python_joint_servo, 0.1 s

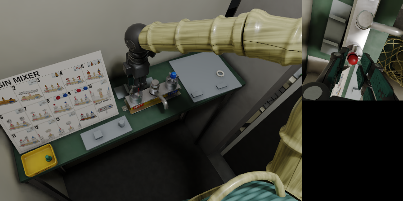R joints 158 5 31 106 -17 -58 117, 637 6 152, 0 0 -100, -98 -19 0, 30. Torso joints 465. Base. Camera 147 155 832, 50 -22 -84, -29 -95 8
arm.servo_j([2.765, 0.083, 0.544, 1.855, -0.304, -1.018, 2.036])
arm.gripper.move(0.030)
torso.move(0.465)
base.move(0.000, 0.000, 0.000)

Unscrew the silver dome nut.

arm.servo_j([2.796, 0.068, 0.500, 1.849, -0.256, -1.029, 2.122])
